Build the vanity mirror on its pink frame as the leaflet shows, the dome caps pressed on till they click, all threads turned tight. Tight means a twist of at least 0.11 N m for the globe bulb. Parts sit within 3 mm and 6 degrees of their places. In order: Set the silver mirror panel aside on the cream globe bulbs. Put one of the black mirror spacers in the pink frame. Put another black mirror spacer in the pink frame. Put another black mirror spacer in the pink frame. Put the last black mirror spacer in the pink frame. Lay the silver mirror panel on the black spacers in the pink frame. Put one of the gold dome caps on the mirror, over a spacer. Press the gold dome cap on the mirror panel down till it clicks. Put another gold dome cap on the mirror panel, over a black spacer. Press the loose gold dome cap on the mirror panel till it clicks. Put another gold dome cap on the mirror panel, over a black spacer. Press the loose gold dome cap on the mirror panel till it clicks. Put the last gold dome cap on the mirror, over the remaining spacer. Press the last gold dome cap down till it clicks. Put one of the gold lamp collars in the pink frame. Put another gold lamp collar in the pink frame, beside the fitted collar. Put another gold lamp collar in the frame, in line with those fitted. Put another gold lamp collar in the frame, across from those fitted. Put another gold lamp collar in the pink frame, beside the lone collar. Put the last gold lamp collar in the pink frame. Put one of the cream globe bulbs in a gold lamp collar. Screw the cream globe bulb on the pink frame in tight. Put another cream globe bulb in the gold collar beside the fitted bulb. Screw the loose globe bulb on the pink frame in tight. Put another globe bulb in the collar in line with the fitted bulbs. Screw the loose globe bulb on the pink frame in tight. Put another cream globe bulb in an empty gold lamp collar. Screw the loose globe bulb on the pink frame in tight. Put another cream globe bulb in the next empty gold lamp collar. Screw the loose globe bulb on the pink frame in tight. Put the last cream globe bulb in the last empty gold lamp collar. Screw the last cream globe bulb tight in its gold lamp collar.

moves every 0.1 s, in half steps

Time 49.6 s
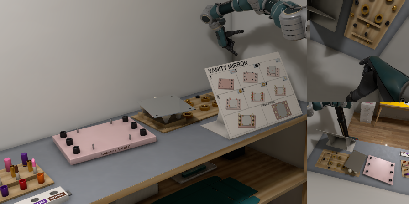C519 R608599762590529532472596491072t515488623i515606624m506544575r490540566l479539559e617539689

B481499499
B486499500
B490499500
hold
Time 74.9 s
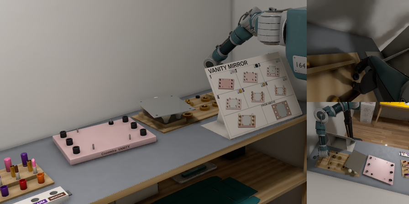C519 R595661721500600501598500479032t514524625i524571625m506570625r490540566l479539560e608560674

hold
Rm500495500
Rt501507499i500496500m500495500
Rt501507499m500495500
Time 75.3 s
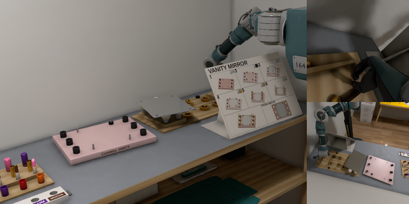C519 R594660721500600501598500479025t514526625i524566625m506564625r490540566l479539560e608560674

Rt501507499i500496500m500495500
Rt501506500i500496501m500495500
Rt501506500m500495500
Rt501501500i500495500m500500499
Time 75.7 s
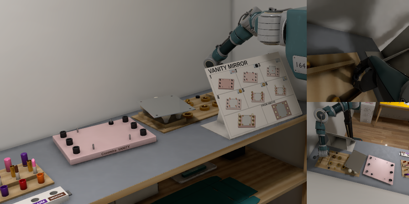C519 R595660721500600501598500479017t514528625i524561626m507560626r490540566l479539560e608560674

Ri500493499m500501499
Ri500493499
Rt501506499i500499500m500499500
Rt501511498i499500499m500496499r500500499l500500499
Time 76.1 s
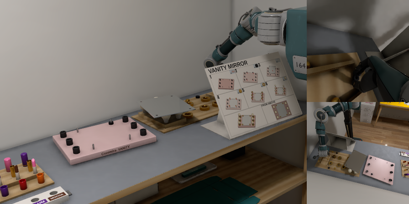C519 R595660721500600501598500479016t514528625i524557626m507561625r490540566l479539560e608560674

Rt502514497i499499499m499495499r500500497l500500497
R501494496l501500497
R502480494i499497499r500500497
R498458495500498500500i499496498m500494497r500500497l501501498
